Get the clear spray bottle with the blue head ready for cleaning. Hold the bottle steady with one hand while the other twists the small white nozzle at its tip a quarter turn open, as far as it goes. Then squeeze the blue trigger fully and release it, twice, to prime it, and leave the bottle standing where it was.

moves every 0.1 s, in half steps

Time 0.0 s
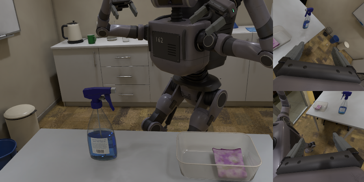C522 R484534583535562430410502456094e441558657 L555538486419556485462469587094e631571496

L500500500500500500460
R497504489498500499500 L491512491495498504460
R492508473496498498500 L477530479490496510460
R486514454496498495500 L463548464487494520500
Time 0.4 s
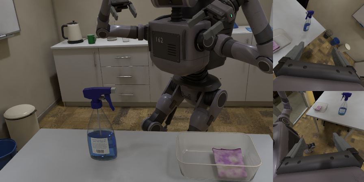C522 R482535579537560429410502456094e441560656 L551542483416551480462472588089e629577495

R481520439492496493500 L452556451484490525500
R476526428489496494500 L441554445484486525470
R471528420488496493500 L433548443488482523500
R472530417489496492500 L430542444494478519500
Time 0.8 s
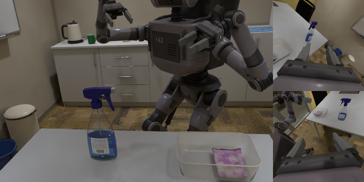C522 R477541563542553426412503452094e441567649 L538554470412533465456473586045e622597497

R471530416489496492500 L426536444499476515500
R472530418488496493500 L426530448501474510500
R472528426488496493500 L427526454503472504500e490456476
R477526437488496493500 L432524461504474500500e469456469
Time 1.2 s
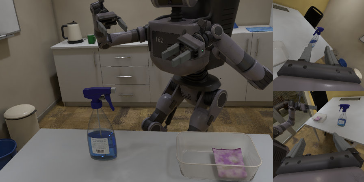C522 R471548545547544424414504449094e443574639 L521561460419529449442470576044e620594495

R480522446489498494500 L440520463504474497500e446474469
R480520444489498494500 L437524461503472495500e416498470
R480522441489498494500 L426526460503470490500
R480524441489498494500 L418528462500468488500
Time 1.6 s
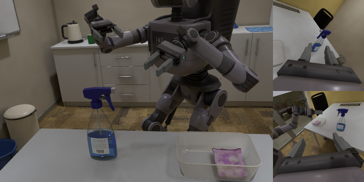C522 R467553532551536422415503447094e446579632 L506567451433534434426473561044e602593488

R480522444489498494500 L416526466496466486500
R486518451490498497500 L422526471494470485500e390492502
R488516459490500497500 L430522478495476488500e425460496
R489512466493500496500 L438522480494478490500e452430488
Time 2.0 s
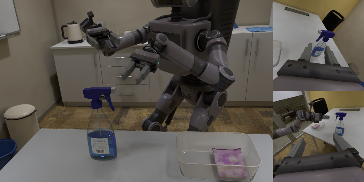C522 R464558522553528420416502445094e450582625 L488572446452537421413483546044e578591488

R489512469493500496500 L443522478492478489500e456418490
R490512467492500498500 L437526477492476489500e433418502
R490514465492498498500 L426526478491474488500e412424520
R489512466492498498500 L430522478490476490500e407444533
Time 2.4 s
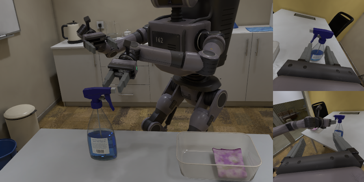C522 R462560515555523419417501444094e453583619 L472577443470533411405495530044e563573489

R491510475495500497500 L445516484490482493500e421466537
R495506484 L463512489492486493500e440482531
R497504489498500499500 L480506491495490497500e463492523
Re504500493 L489504494e480492512
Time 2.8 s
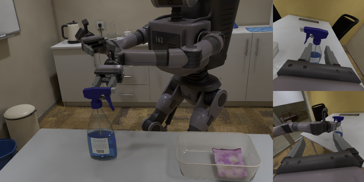C522 R460562511555520419417500444094e455582616 L465579441479529407402500522044e549569496

Le494488503
L501502498
hold
hold
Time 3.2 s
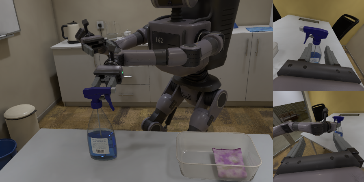C522 R461562511555520419417500444094e456582616 L465579441479529407402500522044e548567496

L500500500
hold
L500506484
L499518461501502498500e499490502
L497524443e494482506
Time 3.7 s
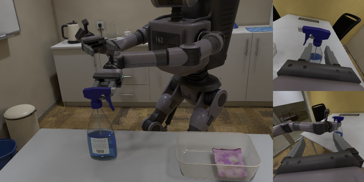C522 R461562511555520419417500444094e456582616 L464582435479530407403500523044e548567496

L496522441e482484513
L494520449e477494517
L491514459e477498522
L493510471e481502519
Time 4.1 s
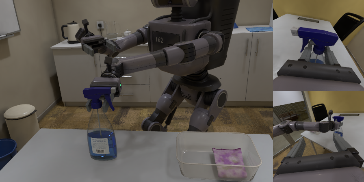C522 R461562511555520419417500444094e456582616 L463585424478530407403500523044e543565500

L496506482e484504512
L498504492e491500509
hold
hold
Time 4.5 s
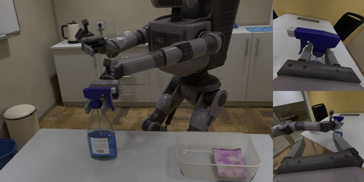C522 R460562511555520419417500444094e456582616 L462586422478530407403500523044e541565502

L500500500500500500482
hold
L500500500
hold
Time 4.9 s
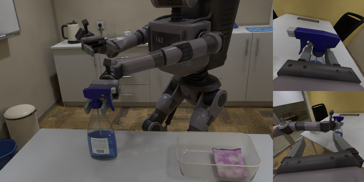C522 R461562511555520419417500444094e456582616 L462586422478530407403500523038e541565502

hold
hold
hold
hold
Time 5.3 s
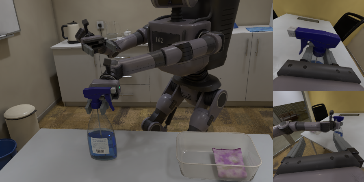C522 R461562511555520419417500444094e456582616 L462586422478530407403500523037e541565502

R501502498 L498482517500504500500
R503504499 L494466536500508500500
L491458559500514500500
R502502501 L487466582500518500500
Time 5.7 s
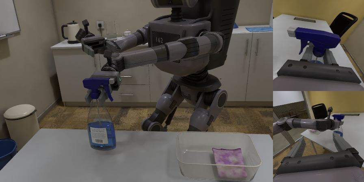C522 R461562511555520419417500444094e456583616 L461580432471530409405500531037e546560498

R503504499 L491474591499522502500e540464476
R504504500 L493480592499524502500
L498484592500526500500
R502504501 L501486594500526500500
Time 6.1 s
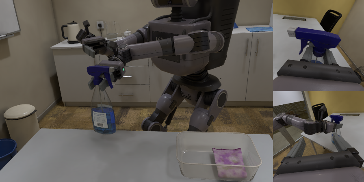C522 R461563511555520419417500444094e456583616 L459576453454530416412500548037e555554494

L506484594500528500500
R503502499 L507484595500530500500
R503502499 L513484594500530500500e538482489
R503504499 L517484594500532500500e542480489
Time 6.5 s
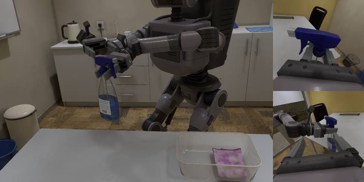C522 R462564511555520419417500444094e456584616 L462574474437530429425500566037e564550491

R504504500 L523484592500534500500e545486488
L526484587499534502500e545494488
R503502499 L522486576499530502500e537496491
R503502499 L517490561502522501500e526496494
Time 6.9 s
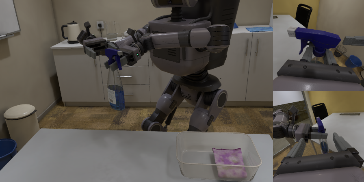C522 R463565511555520419417500444094e456585616 L467571491422530445443500582037e573548488

R503502499501498503500 L509492541502516501500e512496500
R502502501 L504496527500510500500
R502500501500500500500 L502498513
hold
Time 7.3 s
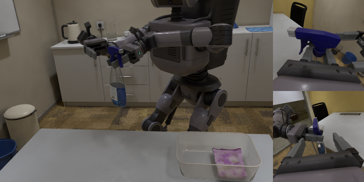C522 R463565511555521419418500443094e456585616 L468571497419530450448500585037e575548488

hold
hold
R502522496504500505500
R507546492510502507500
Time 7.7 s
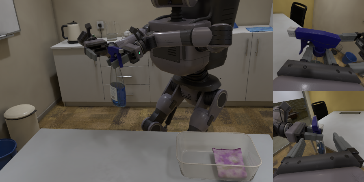C522 R463568510555524420417499444094e456585616 L467571496419530450448500585037e575548488

R512566486510502507500 L500498500
R514578483506502506494
R517582477505502503500
R520580472505500503494
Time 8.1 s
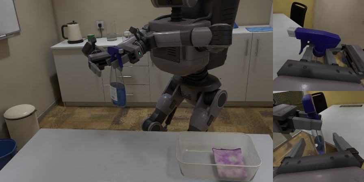C522 R467585506553530421417499445093e458591615 L467571496419530450448500585037e575548488

R524574468503500504500
R526570464503502504494
R524552465
R519534469502500501494
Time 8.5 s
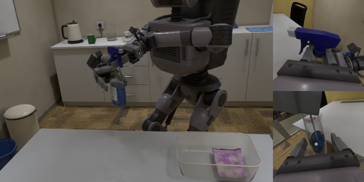C522 R472599498552532421417499445076e464594610 L467571496419530450448500585037e575548488

R514520478
R508508489500500500494
R503500495
R501500498500502500494
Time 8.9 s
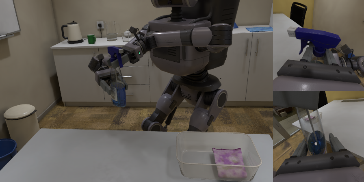C522 R474601496552533421417499445064e467594607 L467571496419530450448500585037e575548488

hold
R499500502500500500494
hold
R500498500500500500494
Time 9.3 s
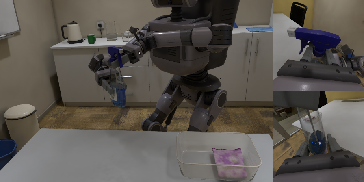C522 R474601496552533421417499445054e467594607 L467571496419530450448500585037e575548488

hold
R500498500500500500494
hold
hold
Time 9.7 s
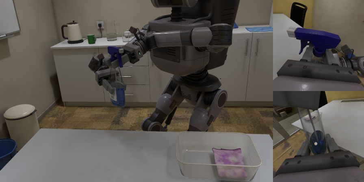C522 R474601496552533421417498445052e467594607 L467570496419530450448500585037e575548488

hold
R500500500500500500494
L500500500500502500510
L500500500500502500507
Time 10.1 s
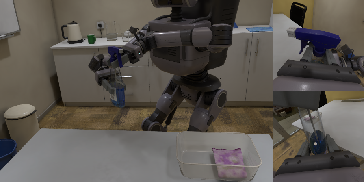C522 R474601496551533421417498445051e467594607 L467571496418530451448500586037e575548488

hold
hold
L504500502
R500494500500500500504 L515496510
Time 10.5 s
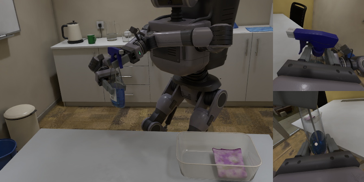C522 R474601496552533421417499445051e467594607 L468570497418530451448500586044e575548488

L531490519
L539486524
R502498501 L538484523501500498490
L526484519507506490500
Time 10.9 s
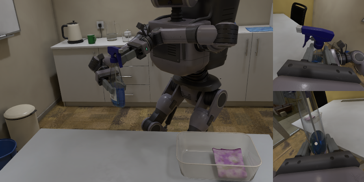C522 R474601496552533421417499445051e467593607 L476567502418532452449500586034e580547487

L516480516515514481500
L508466514520518479500e533470507
L505448512525520484500
L501436507525524491500
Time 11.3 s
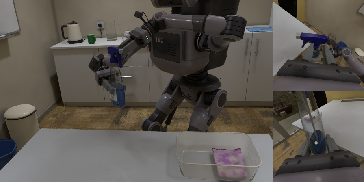C522 R474601496552533421417499445050e467594607 L477558504418549470462491592034e586542489

L500432500524526497500
L500436491523528503500
L501442485521530507500
L502458476518530510500
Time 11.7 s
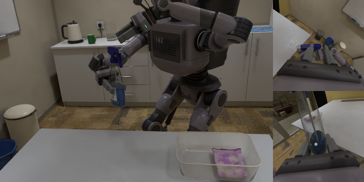C522 R474601496552533421417499445050e467594607 L478545502413549497483474595034e591543488

L503472470513530514500
L505486466509530516500
L507496465508530518500
L508506464506532519500
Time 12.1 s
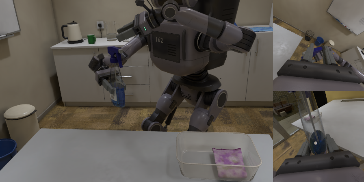C522 R474601496552533421417499445050e467594607 L479542494410537521508466594034e594552485

L508514464503530520500
L509520466500530521500
L510522469498530520500
L509522471498530520500
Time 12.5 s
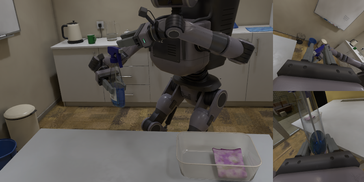C522 R474601496552533421417499445050e467594607 L481547486412523542534469589034e593562484

L509524475497530521500
L510526478497530523500
L509524480495530522500
L507522483493530521500
